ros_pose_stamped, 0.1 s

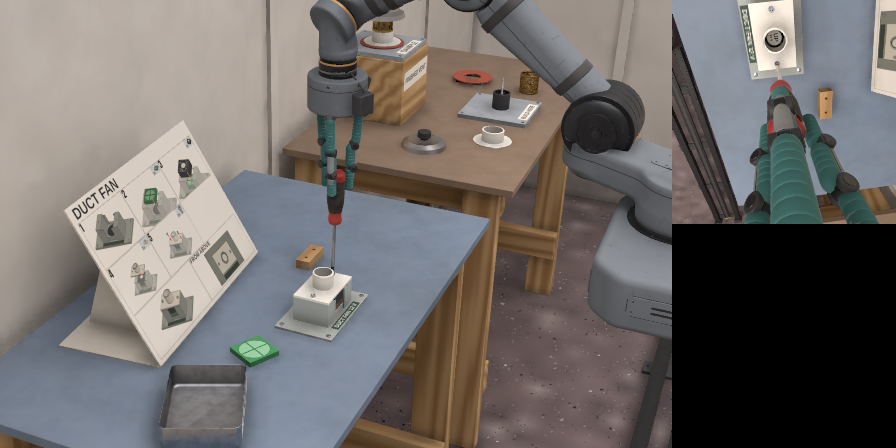R 638 -86 1060, 0 0 -100, 79 61 0, 31. Base. Camera 2 1384 1792, 35 -82 -45, -91 -40 2
pose: {position: {x: 0.6383, y: -0.0857, z: 1.0603}, orientation: {x: 0.443, y: 0.897, z: -0.001, w: 0.003}}
gripper: {position: 0.0310}
base: {forward: 0.0000, left: 0.0000, turn_left: 0.000}

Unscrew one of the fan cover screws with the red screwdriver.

pose: {position: {x: 0.6383, y: -0.0857, z: 1.0633}, orientation: {x: 0.616, y: 0.788, z: -0.001, w: 0.002}}
gripper: {position: 0.0001}
